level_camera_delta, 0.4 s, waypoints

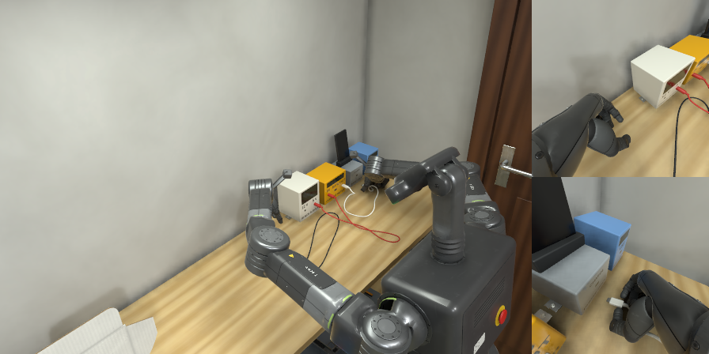R 332 1016 1547, -29 92 25, 66 0 75, 10, tips 18 29 106, 18 64 108, 6 43 74, -10 41 66, -21 39 59. L -30 918 1250, 39 92 8, 47 -12 -87, 14, tips 15 -27 124, 15 -68 125, 6 -43 74, -10 -40 66, -22 -39 60. Base. Camera 1012, -4 52 86, 100 7 0

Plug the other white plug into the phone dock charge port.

R500501500499500500493t499505500i501494500m500500500r500500499l500500500 L500500500500500500501t500501500i499500500m500500500r500500500l500500500 B500500500
